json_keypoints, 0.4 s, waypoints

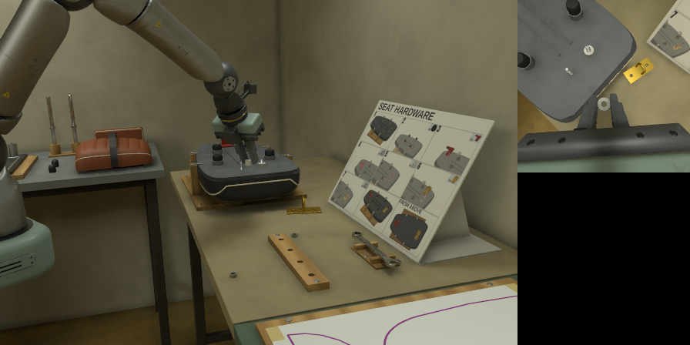R 582 -206 151, 46 12 -88, 25 -97 0, 19. Base. Camera -273 -1050 418, 70 67 -25, 68 -73 -4
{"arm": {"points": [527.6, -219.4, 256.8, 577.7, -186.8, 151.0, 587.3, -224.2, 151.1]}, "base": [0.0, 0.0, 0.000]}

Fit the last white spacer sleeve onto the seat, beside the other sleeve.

{"arm": {"points": [569.5, -135.2, 271.5, 626.3, -126.1, 165.7, 625.9, -146.4, 165.7]}, "base": [0.1, -0.1, 0.000]}
